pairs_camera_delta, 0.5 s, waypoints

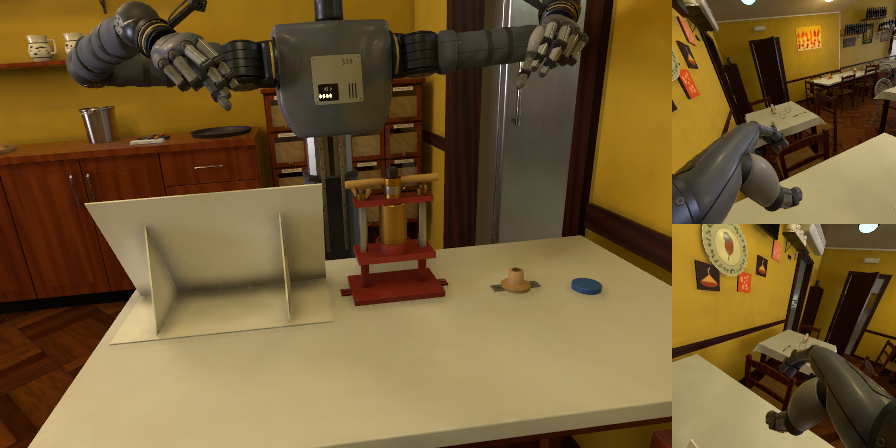R -168 -198 697, 62 77 15, 29 -5 -96, 59, tips 15 10 124, 24 84 125, 6 84 125, -10 40 66, -22 39 60. L 330 -254 772, -45 89 1, 1 0 100, 60, tips 14 -9 124, 24 -84 125, 7 -84 125, -10 -40 66, -22 -39 60. Camera 465, -6 -94 -33

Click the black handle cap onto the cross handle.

done
